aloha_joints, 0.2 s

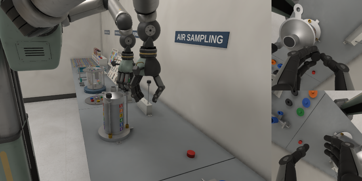R joints 120 55 -120 131 -76 9 28, 411 -261 296, 1 0 -100, -70 71 -1, 42, tips 0 -31 145, 23 29 147, 0 29 147, -23 28 146. L joints 111 8 -115 112 -62 12 48, 421 0 250, -1 1 -100, 81 58 0, 21, tips 0 17 144, 23 -7 143, 0 -21 147, -23 -7 143. Torso joints 856. Base. Camera 152 -817 527, 34 88 -32, 93 -36 2
[1.944, 0.140, -2.014, 1.959, -1.083, 0.204, 0.834, 0.16, 0.000, 0.017, 0.144, 0.023, -0.007, 0.143, 0.000, -0.021, 0.147, -0.023, -0.007, 0.143, 2.100, 0.955, -2.088, 2.285, -1.321, 0.164, 0.495, 0.33, 0.000, -0.031, 0.145, 0.023, 0.029, 0.147, 0.000, 0.029, 0.147, -0.023, 0.028, 0.146, 0.856, 0.000, 0.000, 0.000]

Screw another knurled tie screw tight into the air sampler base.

[1.994, 0.112, -2.065, 1.968, -1.012, 0.227, 0.361, 0.05, 0.000, 0.005, 0.139, 0.023, -0.009, 0.144, 0.000, -0.006, 0.143, -0.023, -0.009, 0.144, 2.102, 0.958, -2.087, 2.287, -1.322, 0.165, 0.495, 0.34, 0.000, -0.031, 0.145, 0.023, 0.029, 0.147, 0.000, 0.029, 0.147, -0.023, 0.029, 0.146, 0.855, 0.000, 0.000, 0.000]
